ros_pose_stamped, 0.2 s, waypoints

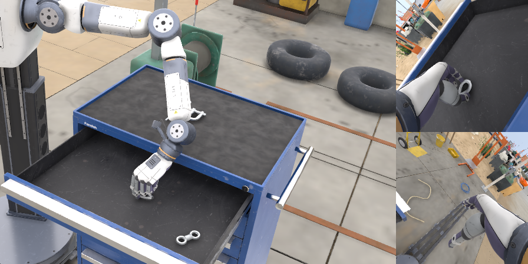R 449 37 1198, 0 0 -100, 100 0 0, 96, tips 15 -12 123, 21 106 124, 4 106 125, -13 107 122, -28 104 102. L 347 579 869, 0 0 -100, -69 73 0, 19, tips 15 -23 124, 15 -70 126, 6 -44 74, -10 -40 66, -22 -40 59. Base. Camera 1444 745 1835, -84 -2 -55, -10 99 12
right_pose: {position: {x: 0.4494, y: 0.0375, z: 1.1980}, orientation: {x: -0.707, y: -0.707, z: 0.000, w: 0.000}}
right_gripper: {position: 0.0960}
right_thumb: {thumb_x: 0.0149, thumb_y: -0.0120, thumb_z: 0.1231}
right_index: {index_x: 0.0211, index_y: 0.1056, index_z: 0.1242}
right_middle: {middle_x: 0.0039, middle_y: 0.1063, middle_z: 0.1253}
right_ring: {ring_x: -0.0126, ring_y: 0.1067, ring_z: 0.1216}
right_little: {little_x: -0.0282, little_y: 0.1043, little_z: 0.1022}
left_pose: {position: {x: 0.3473, y: 0.5792, z: 0.8687}, orientation: {x: 0.371, y: -0.929, z: 0.000, w: 0.000}}
left_gripper: {position: 0.0192}
left_thumb: {thumb_x: 0.0149, thumb_y: -0.0228, thumb_z: 0.1244}
left_index: {index_x: 0.0154, index_y: -0.0702, index_z: 0.1255}
left_middle: {middle_x: 0.0060, middle_y: -0.0438, middle_z: 0.0739}
left_ring: {ring_x: -0.0096, ring_y: -0.0405, ring_z: 0.0657}
left_little: {little_x: -0.0216, little_y: -0.0395, little_z: 0.0591}
base: {forward: 0.0000, left: 0.0000, turn_left: 0.000}

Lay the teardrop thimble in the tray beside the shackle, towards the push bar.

left_pose: {position: {x: 0.3473, y: 0.5792, z: 0.8816}, orientation: {x: 0.371, y: -0.929, z: 0.000, w: 0.000}}
left_gripper: {position: 0.0019}
left_thumb: {thumb_x: 0.0165, thumb_y: -0.0415, thumb_z: 0.1193}
left_index: {index_x: 0.0174, index_y: -0.0519, index_z: 0.1204}
left_middle: {middle_x: 0.0060, middle_y: -0.0438, middle_z: 0.0709}
left_ring: {ring_x: -0.0096, ring_y: -0.0405, ring_z: 0.0627}
left_little: {little_x: -0.0206, little_y: -0.0395, little_z: 0.0561}
base: {forward: 0.0001, left: -0.0001, turn_left: 0.000}
